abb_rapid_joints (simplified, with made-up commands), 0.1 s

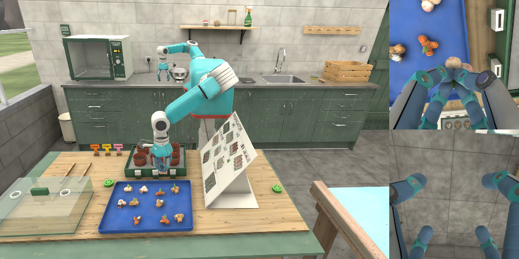R joints 72 101 -62 128 107 -87 -6, 325 -395 246, 0 -1 -100, 64 77 0, 80, tips 0 -46 123, 46 0 123, 0 47 123, -47 0 123. L joints 45 118 -79 103 -69 56 -62, 256 637 121, 0 0 -100, 60 -80 0, 4, tips 0 8 124, 8 0 124, 0 -9 124, -9 0 123. Torso joints 537. Base. Camera 169 1422 692, -5 -89 -45, -100 5 2
T_ROB_R: MoveAbsJ [72.3,101.5,-61.9,127.6,107.0,-87.4,-5.9], v10, fine, tool0;
T_ROB_R: g_MoveTo 79.6;
T_ROB_R: Set_thumb [0.0,-46.5,123.1];
T_ROB_R: Set_index [46.5,0.0,122.9];
T_ROB_R: Set_middle [0.0,46.5,123.1];
T_ROB_R: Set_ring [-46.5,0.0,123.1];
T_ROB_L: MoveAbsJ [44.9,117.9,-79.2,102.7,-68.8,56.2,-62.5], v10, fine, tool0;
T_ROB_L: g_MoveTo 3.6;
T_ROB_L: Set_thumb [0.0,7.7,123.8];
T_ROB_L: Set_index [8.4,0.0,123.7];
T_ROB_L: Set_middle [0.0,-9.2,123.6];
T_ROB_L: Set_ring [-9.4,0.0,123.2];
Set_torso [536.8];
Set_base [0.0,0.0,0.0];

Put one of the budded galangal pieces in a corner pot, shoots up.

T_ROB_R: MoveAbsJ [72.3,101.2,-62.0,127.2,106.9,-87.5,-6.0], v400, fine, tool0;
T_ROB_R: g_MoveTo 79.5;
T_ROB_R: Set_thumb [0.0,-47.0,123.0];
T_ROB_R: Set_index [46.8,0.0,122.9];
T_ROB_R: Set_middle [0.0,46.2,123.1];
T_ROB_R: Set_ring [-46.3,0.0,123.0];
T_ROB_L: MoveAbsJ [44.9,117.5,-79.0,102.5,-68.9,56.5,-62.3], v300, fine, tool0;
T_ROB_L: g_MoveTo 0.0;
T_ROB_L: Set_thumb [0.0,3.8,121.6];
T_ROB_L: Set_index [3.2,0.0,121.3];
T_ROB_L: Set_middle [0.0,-3.2,120.9];
T_ROB_L: Set_ring [-4.7,0.0,120.8];
Set_base [-49.5,0.2,-1.0];
